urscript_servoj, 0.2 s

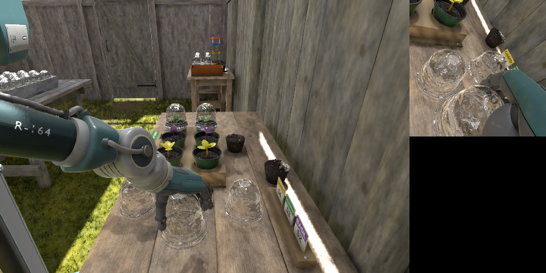R joints 8 84 -50 114 44 -19 27, 392 -312 118, 1 1 -100, 91 42 2, 83, tips 15 -2 124, 21 96 125, 4 95 125, -12 91 121, -27 92 108. Torso joints 853. Base. Camera 312 -680 470, 31 85 -43, 94 -35 -1
servoj([0.1351, 1.4639, -0.8761, 1.9845, 0.7637, -0.3280, 0.4708])
rq_move(34)
set_thumb([0.015, -0.002, 0.124])
set_index([0.021, 0.096, 0.125])
set_middle([0.004, 0.095, 0.125])
set_ring([-0.012, 0.091, 0.121])
set_little([-0.027, 0.092, 0.108])
set_torso([0.853])
set_base([0.000, 0.000, 0.0000])

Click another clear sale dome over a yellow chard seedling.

servoj([0.1981, 1.5180, -0.8338, 2.1279, 0.8373, -0.4529, 0.4807])
rq_move(74)
set_thumb([0.015, 0.001, 0.125])
set_index([0.021, 0.094, 0.126])
set_middle([0.004, 0.094, 0.125])
set_ring([-0.012, 0.090, 0.121])
set_little([-0.027, 0.092, 0.109])
set_base([0.000, 0.000, -0.0001])
